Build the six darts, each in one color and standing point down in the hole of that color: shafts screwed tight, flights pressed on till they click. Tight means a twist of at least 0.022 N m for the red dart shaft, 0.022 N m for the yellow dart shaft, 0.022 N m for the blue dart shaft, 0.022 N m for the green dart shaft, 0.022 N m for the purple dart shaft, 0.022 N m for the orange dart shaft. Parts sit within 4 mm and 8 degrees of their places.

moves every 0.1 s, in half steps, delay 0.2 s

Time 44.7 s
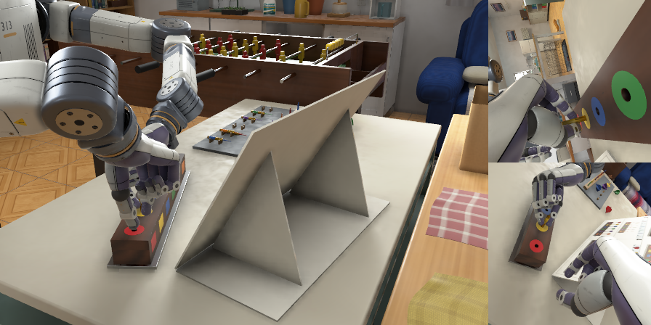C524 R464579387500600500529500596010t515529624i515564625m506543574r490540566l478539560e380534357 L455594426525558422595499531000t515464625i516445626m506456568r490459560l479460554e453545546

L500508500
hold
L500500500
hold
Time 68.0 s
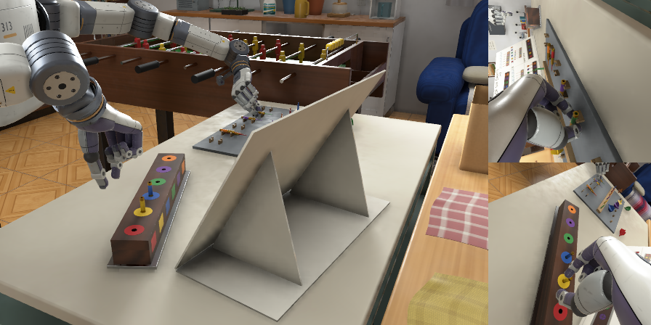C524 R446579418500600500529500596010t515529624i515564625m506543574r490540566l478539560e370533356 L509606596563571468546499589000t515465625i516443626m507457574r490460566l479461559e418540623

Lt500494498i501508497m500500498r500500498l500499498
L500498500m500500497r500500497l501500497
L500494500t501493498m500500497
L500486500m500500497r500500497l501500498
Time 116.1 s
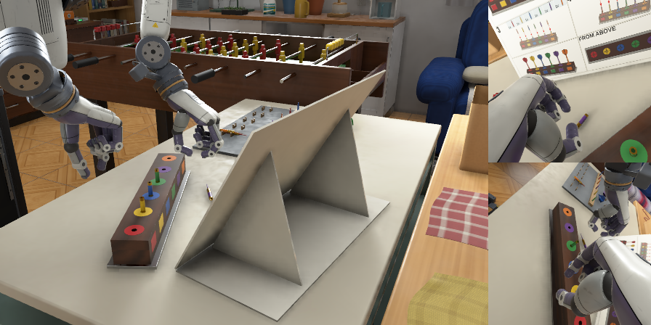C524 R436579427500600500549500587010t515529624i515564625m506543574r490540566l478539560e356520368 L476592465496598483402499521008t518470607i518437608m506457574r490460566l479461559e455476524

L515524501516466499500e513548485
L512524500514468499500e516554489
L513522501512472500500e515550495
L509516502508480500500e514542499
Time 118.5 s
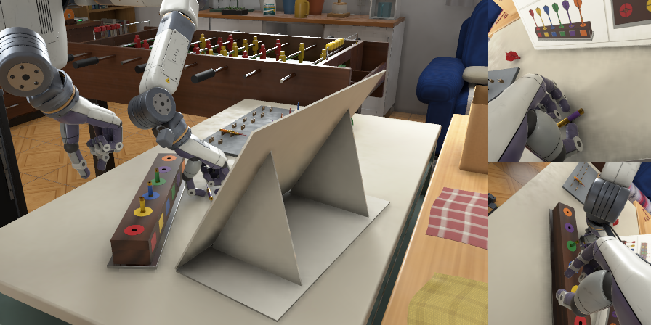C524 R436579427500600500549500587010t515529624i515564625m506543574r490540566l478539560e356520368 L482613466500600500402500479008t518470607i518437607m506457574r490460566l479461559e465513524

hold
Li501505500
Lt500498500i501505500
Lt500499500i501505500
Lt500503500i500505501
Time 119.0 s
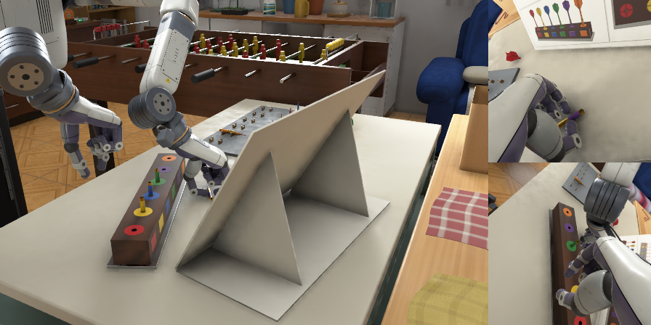C524 R436579427500600500549500587010t515529624i515564625m506543574r490540566l478539560e356520368 L482613466500600500402500479002t518465607i518440608m506457574r490460566l479461559e465513524

Lt500504500i500504500
Lt500500499i500501499
Lt500495498i500503498m500500497r500500498l500500498
Lr500500497
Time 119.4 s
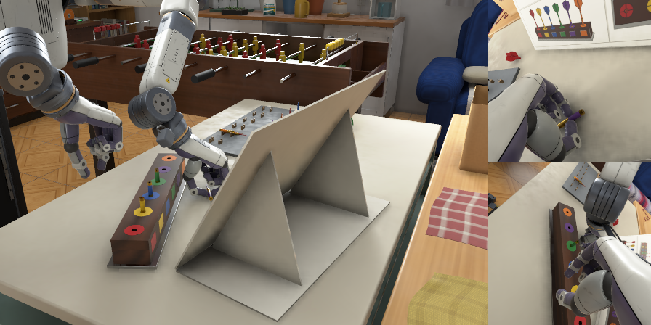C524 R436579427500600500549500587010t515529624i515564625m506543574r490540566l478539560e356520368 L482613466500600500402500479001t518467607i519445608m506457574r490460566l479461559e465513524

L500500500m500500497l501500497
L500494500m500500497r500500497e504504507
L500488500i501503499m500500497r500500497l501499498e506504511
L500480500m500500497l500500498e507502515
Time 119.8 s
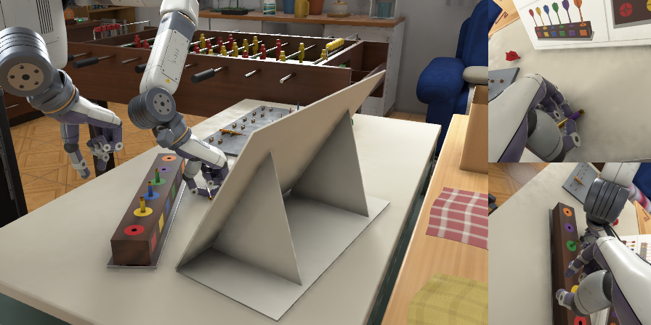C524 R436579427500600500549500587010t515529624i515564625m506543574r490540566l478539560e356520368 L482613466500600500402500479000t517464606i519446607m506456572r490460563l479461557e465513524

L500476500t501497499i501504498m500500497r500500497l500500498e507500515
L500474500m500500497l500500498e507500515
L500478500e507500513
L500484500m500499498r499499499l500499499e504504511
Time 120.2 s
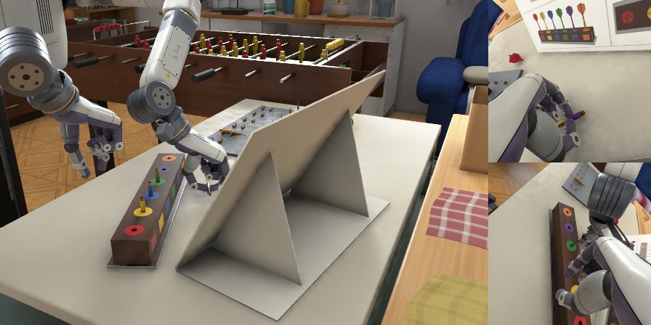C524 R437579427500600500549500587010t515529624i515564625m506543574r490540566l478539560e356520368 L482610466500600500402500479000t517464606i519446607m506456568r491460560l479461555e466513527

L500490500e504506509
hold
Lm500500499r500499499l500499499
hold
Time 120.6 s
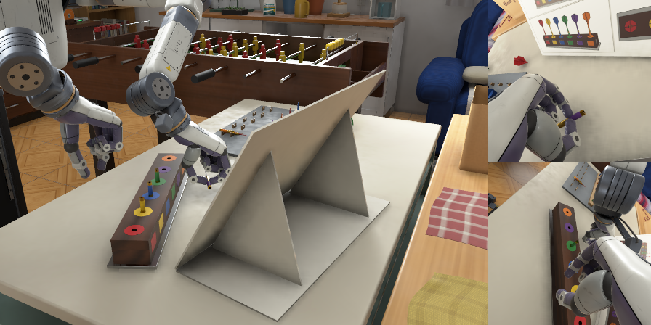C524 R436579427500600500549500587010t515529624i515564625m506543574r490540566l478539560e356520368 L482606466500600500402500479000t518464606i519446607m506456565r490459559l479460553e468514530

hold
L502500508500504500500e504504511
L504498518500510500500e512504528
Re500508502 L507496533500518500500e517506552
L511494545500526500500e521506573
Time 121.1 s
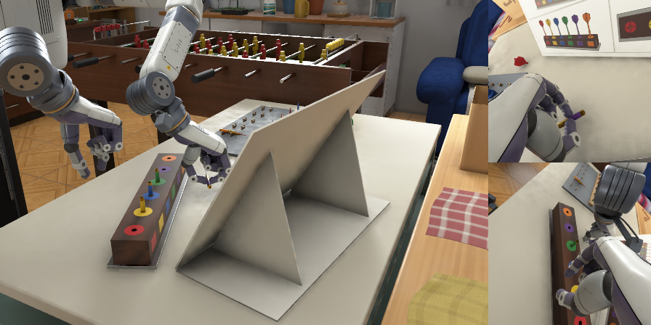C524 R436579427500600500549500587010t515529624i515564625m506543574r490540566l478539560e356520368 L482606466500600500402500480000t518464606i519446607m507456564r490458558l478459552e468514531

L512492559500532500500e522512598
L512496567500536500500e519520610
Re500496498 L514492569500538500500
L514492567500538500500
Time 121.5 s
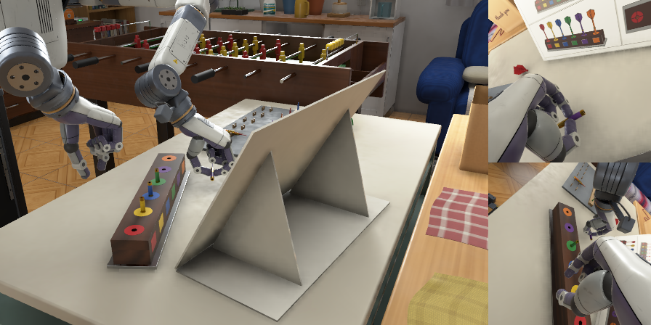C524 R436579427500600500549500587010t515529624i515564625m506543574r490540566l478539560e355520368 L483605475500600500400500497000t518464606i519446607m507456564r490458558l478459552e472516545

L514490567500538500500
L510496569500538500500
L512494569500538500500
L513498571500538502500
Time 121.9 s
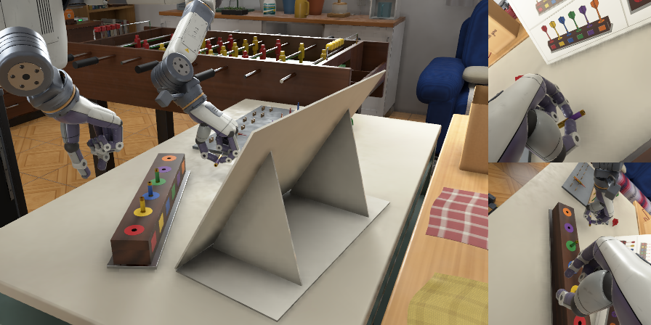C524 R437579427500600500549500587010t515529624i515564625m506543574r490540566l478539560e356520368 L486603489500600501403500524000t518464606i519446607m507456564r490458558l478459552e473514566

L515498571500540502500e472502610
L514500569498538500500e465514607
L514500569498538500500e461508598
L514500569500538500500e460500584
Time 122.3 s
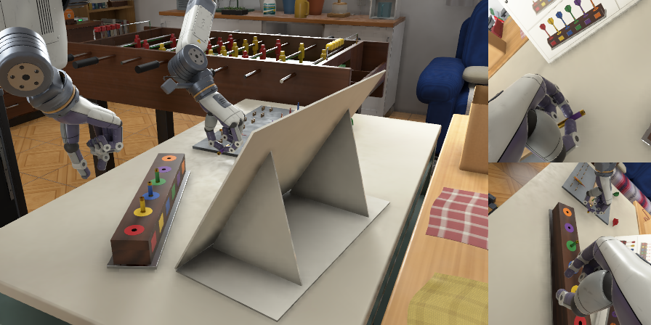C524 R437579427500600500549500587010t515529624i515564625m506543574r490540566l478539560e355520368 L489603503500600501414500550000t518464606i519446607m507456564r490458558l478459552e469511587

L514500569500538500500e459498576
Re500500500 L512500569500538502500e462490563
L512500567500538502500e469480545
L513500565500538500500e474470534
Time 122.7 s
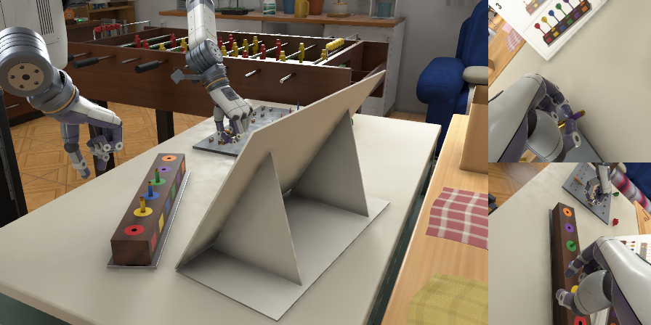C524 R437579427500600500549500587010t515529624i515564625m506543574r490540566l478539560e355520368 L492603518500600500431500572000t518464606i519446607m507456564r490458558l478459552e461512605

L514500556500534500500e482466522
L512498549500528500500e485478517
L511500545502526500500e479504527
L511502551502528500500e468538541
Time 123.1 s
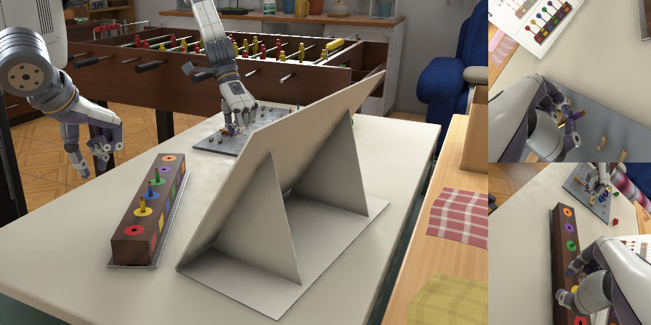C524 R437579427500600500549500587010t515529624i515564625m506543574r490540566l478539560e355520368 L494603531500600500451500587000t518464606i519446607m507456564r490458558l478459552e455507613

L510500559500534500500e461550547
L510500567498538500500e463542536
L512500567500540500500
L514498567500540500500
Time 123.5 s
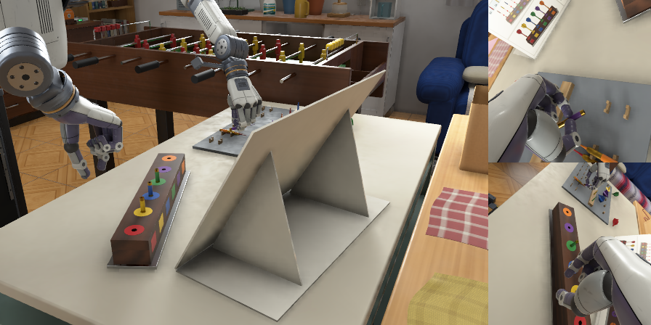C524 R437579427500600500549500587010t515529624i515564625m506543574r490540566l478539560e355520368 L496603542500600501469499595000t518464606i519446607m507456564r490458558l478459552e449512620

L514498567500540500500
L512500567500540500500
L512500569500540500500t500497500i501505497r500499500
L514502569500538502500
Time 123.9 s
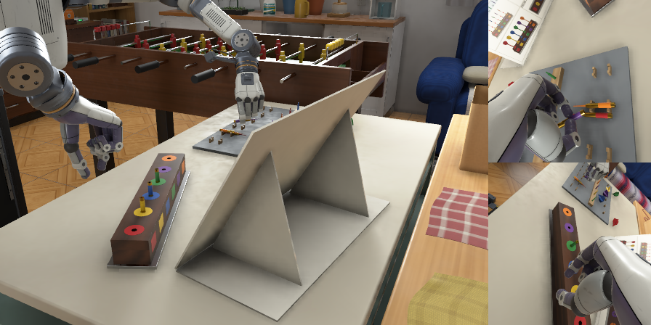C524 R437579427500600500549500587010t515529624i515564625m506543574r490540566l478539560e355520368 L499602556500600500497500600000t518464606i519446607m507456564r490458558l478459552e445517625

L514500569500538502500e516504487
L513500563500538500500e517498484
L512498557502534500500e517502484
L509500543502524500500
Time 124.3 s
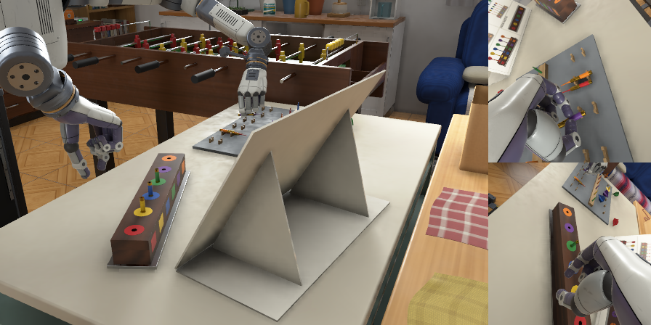C524 R436579427500600500549500587010t515529624i515564625m506543574r490540566l478539560e355520368 L501603570500600500525500597000t518464607i520447607m507456564r490458558l478459552e446519624

L506502527502516500500
L503502514
hold
L500500500
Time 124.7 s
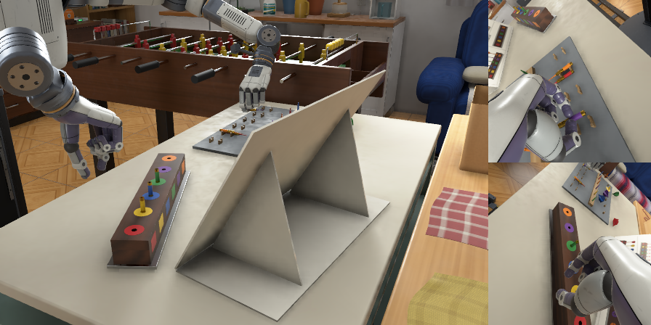C524 R437579427500600500549500587010t515529624i515564625m506543574r490540566l478539560e356520368 L503602579500600500542500591000t518464607i520447607m507456564r490458558l478459552e448520622

hold
hold
L500502500
L498508500
L498514500500502502500
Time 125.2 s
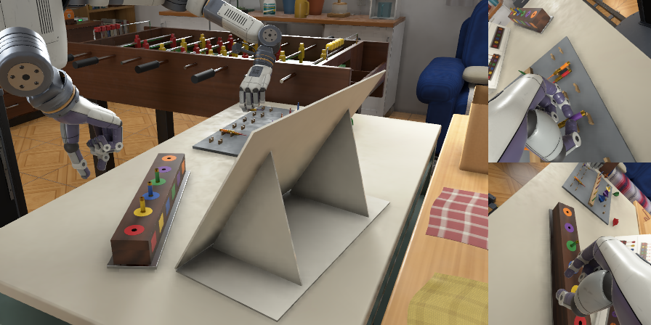C524 R437579427500600500549500587010t515529624i515564625m506543574r490540566l478539560e356520368 L504602580500600500543499590000t518464607i520447607m507456564r490458558l478459552e448520621

L496518503
L498518502
L498516502
L500514500
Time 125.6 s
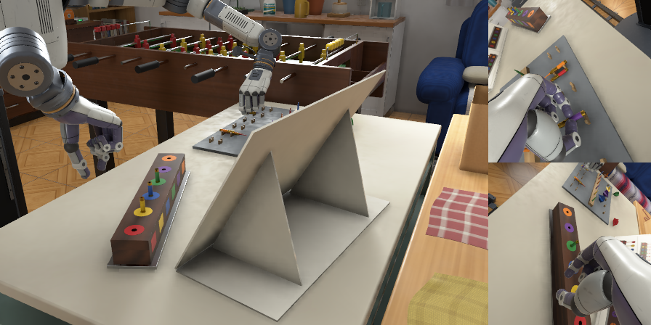C524 R437579427500600500549500587010t515529624i515564625m506543574r490540566l478539560e356520368 L503605580500600501544500590000t518464607i520447607m507456564r490458558l478459552e449521620

L500512500
L500510500
L500506500
L500504500
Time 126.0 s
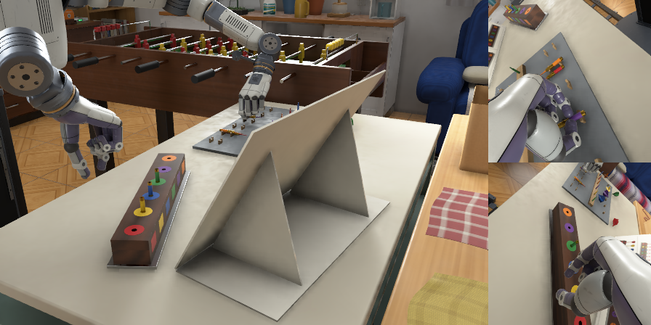C524 R437579427500600500549500587010t515529624i515564625m506543574r490540566l478539560e356520368 L503608580499600501544500590000t518464607i520447607m507456564r490458558l478459552e449523620

hold
hold
Li500504498
Lt500499500i500502499
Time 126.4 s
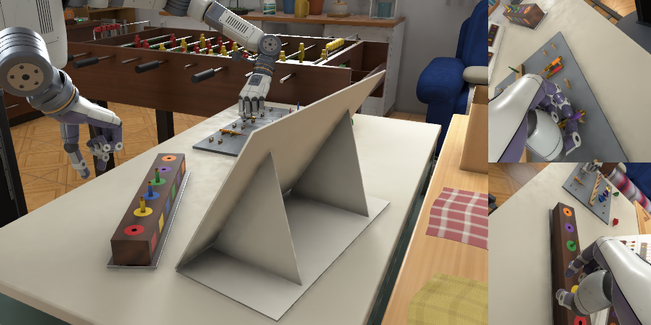C524 R436579427500600500549500587010t515529624i515564625m506543574r490540566l478539560e356520368 L503609580500600501544500590000t518464607i520447607m507456564r490458558l478459552e449523620

Lt500501500i500499500
Lt500503500i500497500
Lt500505500i500495500
Lt500507500i499490500m500501503r500500502l500501502
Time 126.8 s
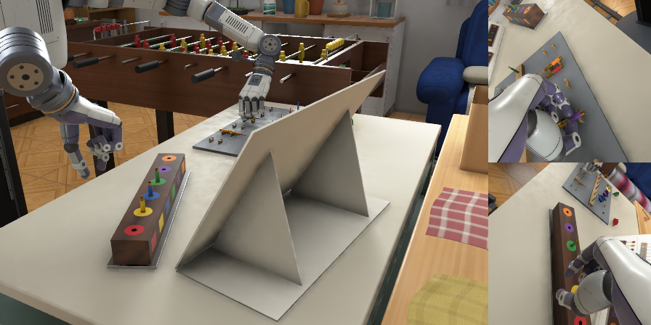C524 R436579427500600500549500587010t515529624i515564625m506543574r490540566l478539560e356520368 L503609580500600501544500590000t518465607i519446608m507456564r490458558l478459552e449523620

Lt500503500i499493500m500500506r500500503l500500503
Lm500501507r500500504l500502505
Li499499500m500500506r500502506l500500503
Lm500500504r500502504
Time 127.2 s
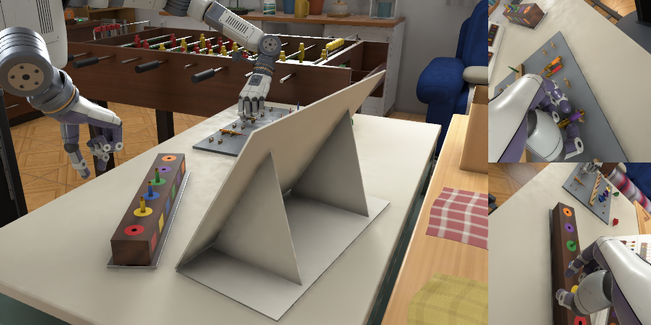C524 R437579427500600500549500587010t515529624i515564625m506543574r490540566l478539560e356520368 L503609580500600501544500590009t518471607i519438608m507456567r490458559l478459554e449523620

Lr500502503l500500502
Lr500500502
Lm500500501
L500496500l501500501
L500490500
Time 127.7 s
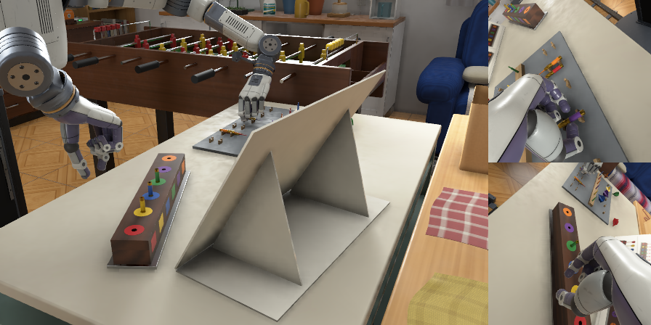C524 R437579427500600500549500587010t515529624i515564625m506543574r490540566l478539560e356520368 L503609580500600501544500590009t518470607i518436608m507456573r490460565l478460558e449523620

L500478500l501501501
L500468500
L500456500
L500446500e492476512
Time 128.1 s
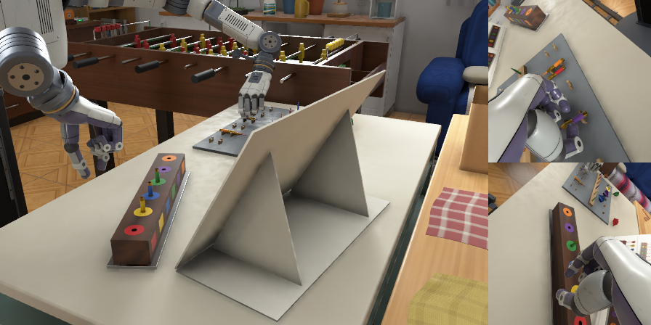C524 R437579427500600500549500587010t515529624i515564625m506543574r490540566l478539560e356520368 L503606580500600501544500590009t518470607i518436608m507456574r490459566l479461559e449522620

L500450500e494476509
L500460500e495484507
L500478500e493492506
L500492500e496498503
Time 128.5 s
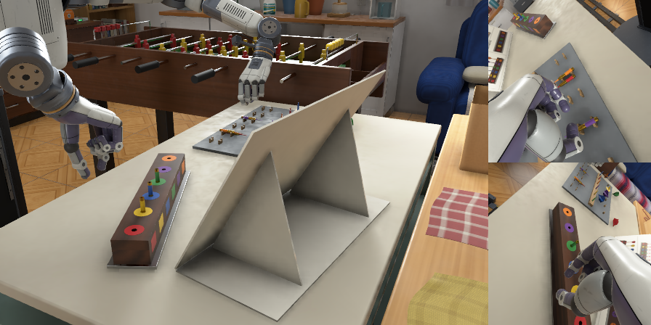C524 R436579427500600500549500587010t515529624i515564625m506543574r490540566l478539560e356520368 L503596580500600501544500590009t518470607i518436608m507456574r490460566l479461560e447518623

Le500500500
hold
hold
L500490500
L500474500
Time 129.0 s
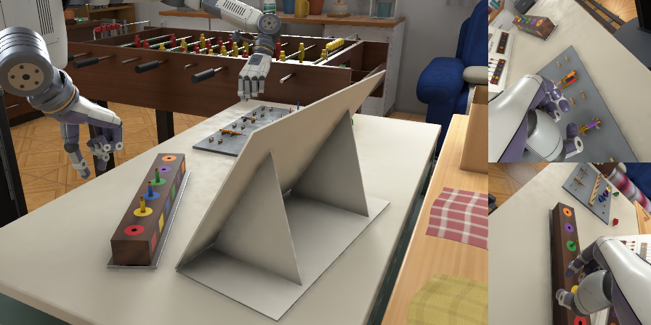C524 R437579427500600500549500587010t515529624i515564625m506543574r490540566l478539560e355521368 L503594580500600501544500590009t518470607i518436608m507456574r490460566l479461560e446517623

L500452500
L500432500
L500418500e486472511
L500416500e488470509
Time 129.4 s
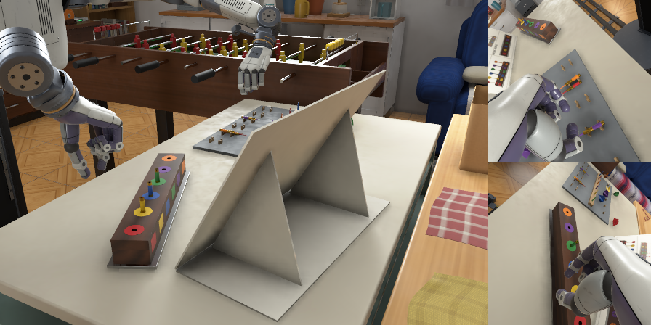C524 R437579427500600500549500587010t515529624i515564625m506543574r490540566l478539560e355520368 L503589580500600501544500590009t518470607i518436608m507456574r490460566l479461560e445515624

L500432500
L500452500
L500472500
L500490500
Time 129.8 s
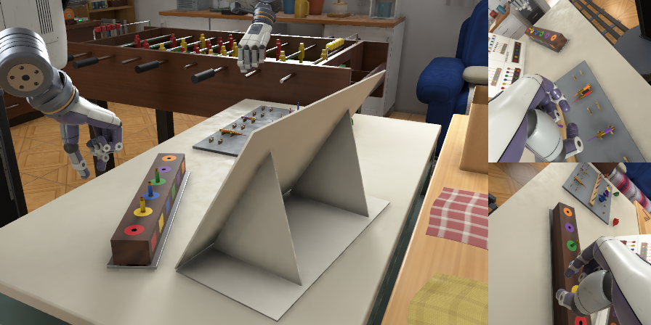C524 R436579427500600500549500587010t515529624i515564625m506543574r490540566l478539560e356520368 L503572580500600501544500590009t518470607i518436608m507456574r490460566l479461560e443510626

L500498500498500500500
hold
hold
Lt500501502i499498504
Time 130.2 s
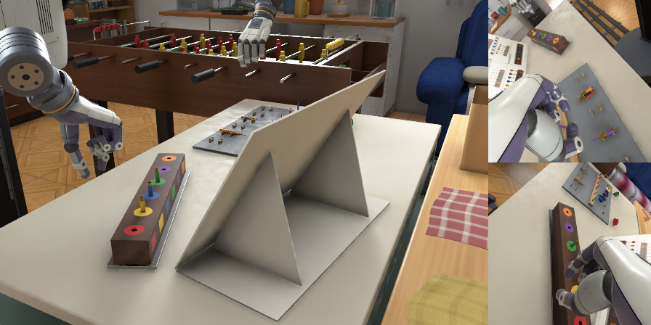C524 R437579427500600500549500587010t515529624i515564625m506543574r490540566l478539560e356520368 L503569580500600500544500590009t518470607i518436608m507456574r490460566l479461560e442510627

Lt500509511i497488513
Lt501525517i497472517
Lt501536514i499464511
Lt500531507i501474504
Lt498519500i501487499
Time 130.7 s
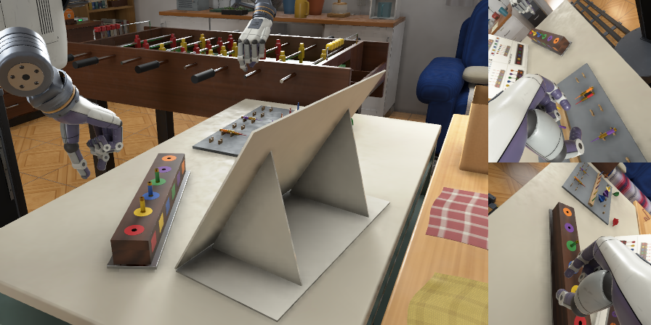C524 R437579427500600500549500587010t515529624i515564625m506543574r490540566l478539560e356520368 L503569580500600500544500590024t518479617i515424621m507456574r490460566l479461560e442510627

Lt496509499i500495499
hold
hold
Lt500501500
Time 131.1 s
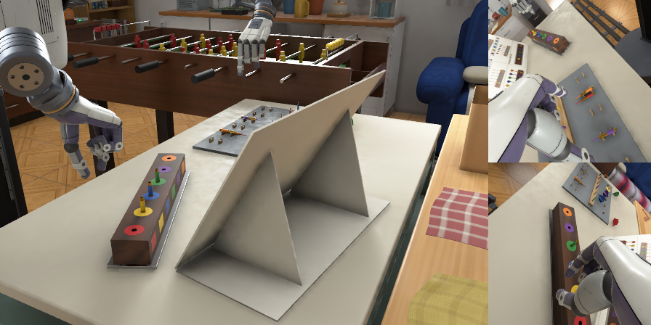C524 R437579427500600500549500587010t515529624i515564625m506543574r490540566l478539560e356520368 L503569580500600500544500590068t517510624i515398625m507456574r490460566l479461560e442510627

Lt500490502i500506502
L500506500499500496500t500482502i500512502
L498512502496500493500t500484501i500512501
L493526504493500487500t500490500i500510500
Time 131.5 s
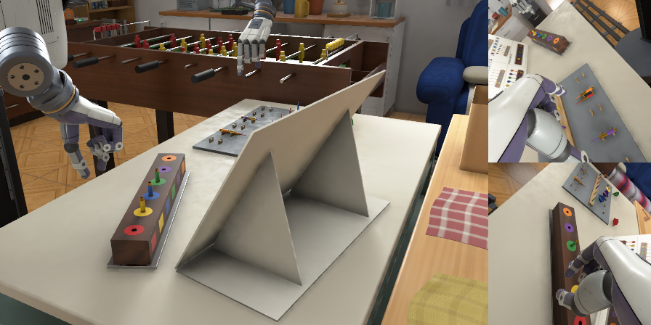C524 R437579427500600500549500587010t515529624i515564625m506543574r490540566l478539560e356520368 L503569580500600500544500590070t515511623i515396624m507456574r490460566l479461560e442510627

L489538506490500480500t500490499i500509499
L485550507486502474500t500486500i500511500
L486556509484502471500t500487500i500511500
L486560509483500469500t500489500i500512500
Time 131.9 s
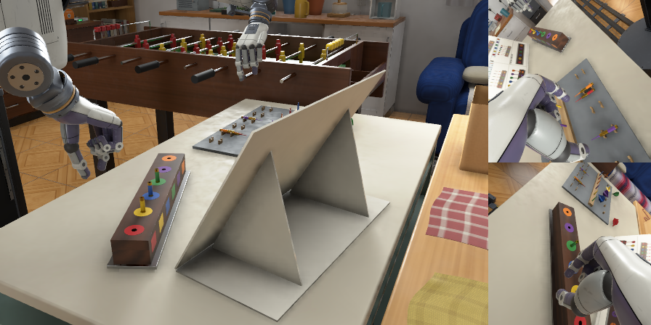C524 R437579427500600500549500587010t515529624i515564625m506543574r490540566l478539560e355520368 L502574581509600496544500590045t515493625i515411626m507456574r490460566l479461560e438512630

L486562509483500467500t500491500i500512500
L485560507483500467500t500492500i500512500
L485560507483502469500t500498500i500505500
L487554507486502472500t501496499i501506499m500500499r500500499l500500499
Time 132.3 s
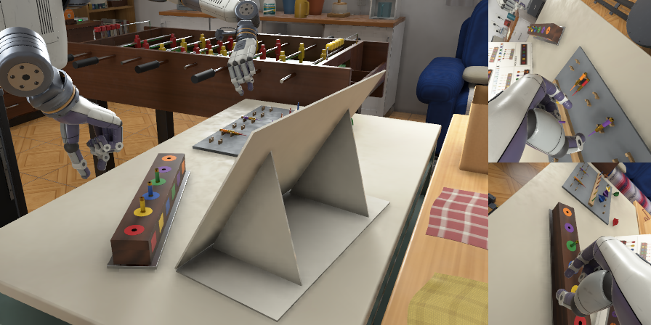C524 R437579427500600500549500587010t515529624i515564625m506543574r490540566l478539560e355520368 L500586582530594485545500589023t515479624i515426626m507456574r490460566l479461560e428515636

L489546506487500476500t500497500i500504500m499500500r500501500l500499500
L491534506490500482500t500498499i500504499r500500499l500499500
L495522503496500489500t500495499i500506499m500500497r500500497l500500498
L498510500499500494500t500499500i500501500m500500501r499500500l500501500
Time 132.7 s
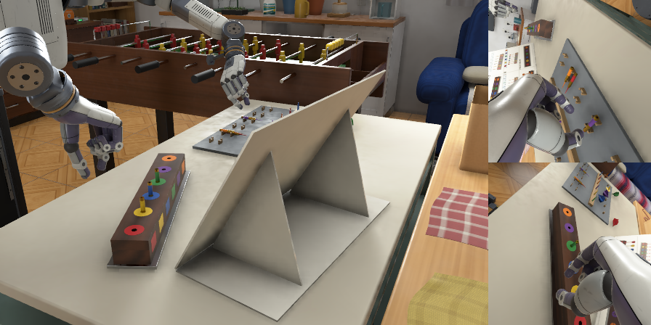C524 R437579427500600500549500587010t515529624i515564625m506543574r490540566l478539560e355520368 L498597583548584475546500589013t515473624i516434625m506456574r490460566l479461559e422517639

Lt500496499i500504499m500500499r500500499l500500499
Lt500501501i499498501m500500502r500500502l500500502
Lt500498500i500502500r500500501l501500500
Lt500503501i500497501l500500501
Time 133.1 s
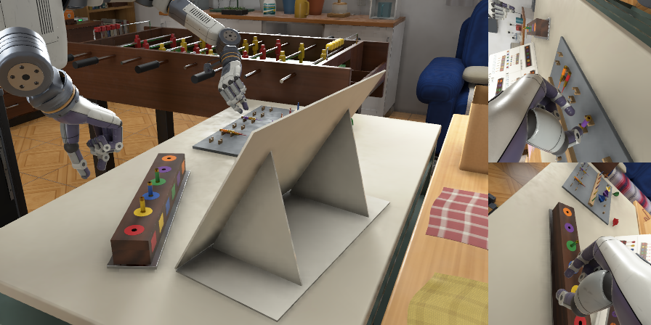C524 R437579427500600500549500587010t515529624i515564625m506543574r490540566l478539560e355520368 L498600583553581473545500589008t515470623i516438625m506457573r490460565l479461558e421518640

Lt500501500i500499500
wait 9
L502506500
L507512496
L513520493498500500500
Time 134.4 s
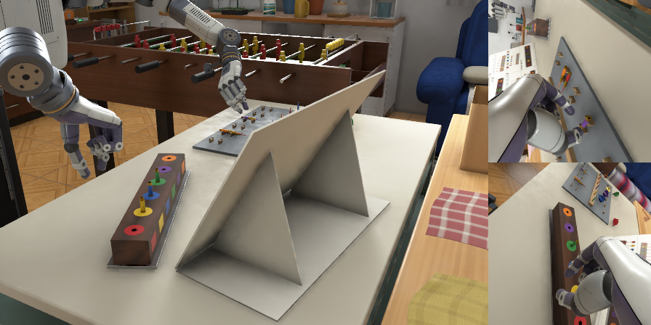C524 R437579427500600500549500587010t515529624i515564625m506543574r490540566l478539560e356520368 L498600583553581473545500589010t515471624i516436625m506456574r490460566l478461560e421518640

L516526490
L513524493
L511518494
L507510496
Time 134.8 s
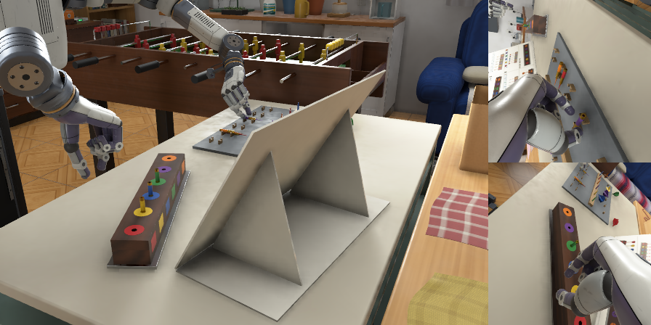C524 R437579427500600500549500587010t515529624i515564625m506543574r490540566l478539560e356520368 L500604582552581473545501589010t515471624i516436625m506456574r490460566l478461560e425519638

L504506497
hold
hold
L500500500
